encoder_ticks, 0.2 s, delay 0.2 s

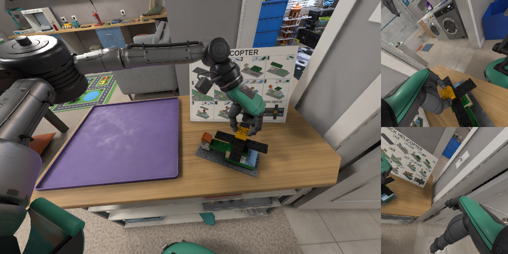R joints 77 79 -13 129 -89 107 -137, 390 -303 357, 0 0 -100, 100 -1 0, 96, tips 15 -12 123, 21 106 124, 4 106 125, -13 107 122, -28 104 102. L joints 114 37 -101 97 126 -59 -48, 484 12 150, -2 1 -100, 13 99 0, 13, tips 15 -28 124, 15 -68 125, 7 -45 63, -10 -43 56, -22 -42 51. Torso joints 167. Base. Camera 180 32 459, 63 30 -71, 36 -93 -8
2922,2952,1895,3510,1036,3264,489,96,15,-12,123,21,106,124,4,106,125,-13,107,122,-28,104,102,3350,2473,896,3150,3485,1382,1502,13,15,-28,124,15,-68,125,7,-45,63,-10,-43,56,-22,-42,51,167,0,0,2048

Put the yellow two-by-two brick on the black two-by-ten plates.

2921,2953,1895,3510,1037,3263,488,96,15,-12,123,21,106,124,4,106,125,-13,107,122,-28,104,102,3342,2475,893,3154,3474,1399,1501,0,17,-63,109,22,-33,109,7,-45,63,-10,-44,55,-21,-42,51,167,0,0,2048
